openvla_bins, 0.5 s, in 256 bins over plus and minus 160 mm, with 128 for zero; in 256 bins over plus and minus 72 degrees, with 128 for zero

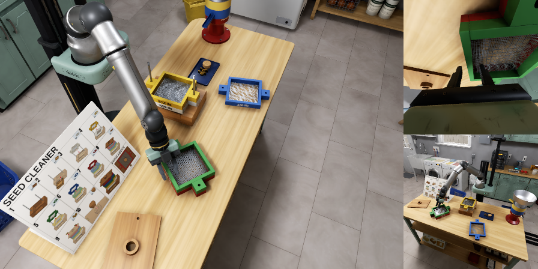R -117 145 1113, 22 86 46, 88 -38 29, 40. Base. Camera 1052, 1 -57 -82

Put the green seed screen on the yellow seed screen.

128 132 133 128 128 128 94 128 128 128
